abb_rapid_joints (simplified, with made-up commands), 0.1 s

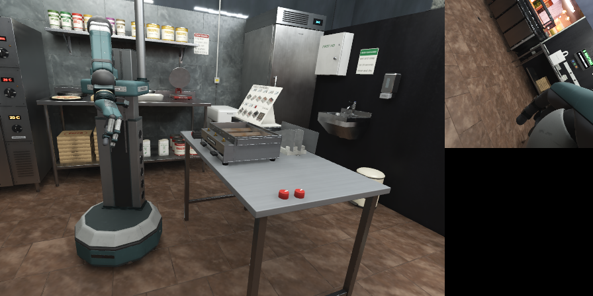R joints -24 64 67 0 -20, 757 319 988, 30 -9 -95, 75 64 17, 39, tips 15 10 124, 15 83 125, 6 44 74. Torso joints 774. Base. Camera 1479 657 1205, -96 2 -29, 1 100 6
MoveAbsJ [-24.4,63.6,67.4,-0.2,-20.0], v10, fine, tool0;
g_MoveTo 38.8;
Set_thumb [15.1,9.8,124.3];
Set_index [15.4,83.1,125.1];
Set_middle [6.4,44.0,73.7];
Set_torso [774.2];
Set_base [0.0,0.0,0.0];

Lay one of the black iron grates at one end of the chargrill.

MoveAbsJ [-24.5,63.7,67.1,-0.1,-20.0], v400, fine, tool0;
Set_thumb [14.9,10.0,124.4];
Set_index [15.5,83.2,125.0];
Set_middle [6.4,43.9,73.2];
Set_base [-65.5,0.7,-1.4];
